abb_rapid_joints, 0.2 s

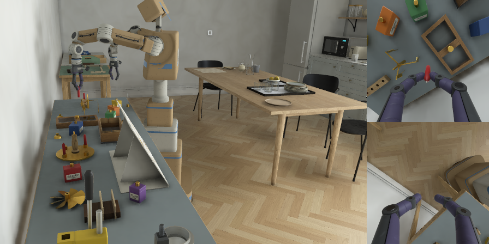R joints 107 45 -127 84 -66 14 -17, 426 -409 128, 0 0 -100, -82 57 0, 26, tips 0 -22 146, 0 21 146. L joints 110 26 -123 66 -75 26 23, 488 329 203, 0 0 -100, 26 97 0, 7, tips 0 11 146, 0 -12 146. Torso joints 529. Base. Camera -180 2332 653, 0 -95 -31, -100 -2 3
T_ROB_R: MoveAbsJ [106.8,45.4,-126.8,84.3,-65.7,13.5,-16.8], vmax, fine, tool0;
T_ROB_R: g_MoveTo 26.4;
T_ROB_R: Set_thumb [0.0,-21.7,146.1];
T_ROB_R: Set_index [0.0,21.3,146.3];
T_ROB_L: MoveAbsJ [110.3,26.1,-122.8,66.1,-75.0,25.5,23.3], vmax, fine, tool0;
T_ROB_L: g_MoveTo 6.6;
T_ROB_L: Set_thumb [0.0,10.7,145.6];
T_ROB_L: Set_index [0.0,-12.5,146.4];
Set_torso [529.2];
Set_base [0.0,0.0,0.0];

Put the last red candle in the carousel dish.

T_ROB_R: MoveAbsJ [106.8,45.5,-126.8,84.4,-65.7,13.4,-16.7], vmax, fine, tool0;
T_ROB_R: g_MoveTo 26.8;
T_ROB_R: Set_thumb [0.0,-21.9,146.2];
T_ROB_R: Set_index [0.0,21.6,146.4];
T_ROB_L: MoveAbsJ [110.3,26.1,-122.8,66.0,-75.0,25.6,23.3], vmax, fine, tool0;
T_ROB_L: g_MoveTo 0.0;
T_ROB_L: Set_thumb [0.0,-5.9,137.8];
T_ROB_L: Set_index [0.0,12.6,133.6];
Set_base [-1.6,5.0,7.3];
